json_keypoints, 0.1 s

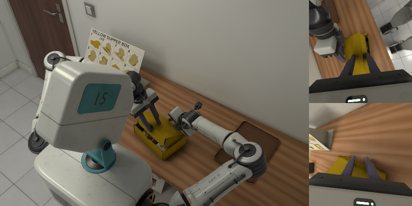R 539 6 48, 37 49 -79, -6 -83 -55, 40. L 422 40 127, 13 -31 -94, -94 27 -22, 42. Base. Camera -214 -386 1064, 58 38 -72, 56 -83 0
{"right": {"points": [495.0, -53.5, 142.5, 540.7, 30.7, 64.3, 537.3, -19.3, 31.4]}, "left": {"points": [406.5, 77.4, 239.8, 393.3, 48.7, 120.0, 451.4, 32.1, 133.5]}, "base": [0.0, 0.0, 0.000]}

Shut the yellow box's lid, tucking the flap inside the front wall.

{"right": {"points": [494.3, -52.7, 141.8, 539.9, 31.6, 63.6, 536.5, -18.5, 30.7]}, "left": {"points": [396.4, 80.9, 229.2, 391.0, 50.0, 108.9, 450.8, 32.9, 128.2]}}
